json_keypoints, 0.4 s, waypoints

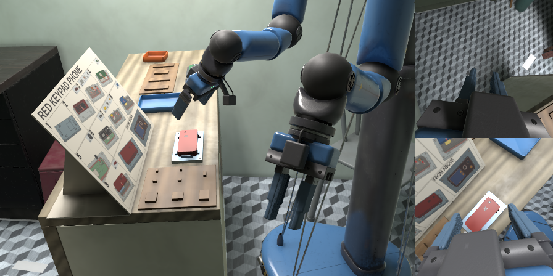R 487 2 130, 36 -45 -82, -78 -63 0, 94. L 424 525 171, 43 38 -82, 67 -74 0, 30. Base. Camera 608 967 592, -14 -85 -50, -98 20 -6
{"right": {"points": [443.2, 55.4, 227.7, 530.9, 37.6, 129.6, 442.6, -33.9, 129.4]}, "left": {"points": [372.8, 479.5, 269.2, 441.3, 506.7, 171.2, 407.6, 544.1, 171.0]}, "base": [0.0, 0.0, 0.000]}

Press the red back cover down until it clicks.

{"done": true}
